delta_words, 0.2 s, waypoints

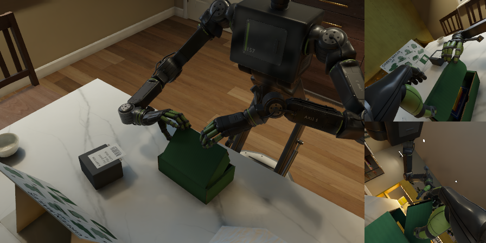R -6 829 938, 66 44 -61, 55 -83 0, 75, tips 15 4 125, 23 93 126, 2 96 126, -12 88 122, -27 88 110. L 113 772 835, -31 95 4, 94 30 15, 70, tips 14 -5 125, 21 -89 126, 4 -89 125, -12 -90 122, -27 -92 108. Base. Camera 1713, 0 64 77, 100 -1 0

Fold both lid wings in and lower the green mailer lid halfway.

R down 1 tipaway 0 close 2t500499500i498497500m502497500r500500500l499502499 L left 9 down 2 away 8 ccw 7 tipright 6 close 1t500500500i500500500m500500500r500500500l500500500 B500500500
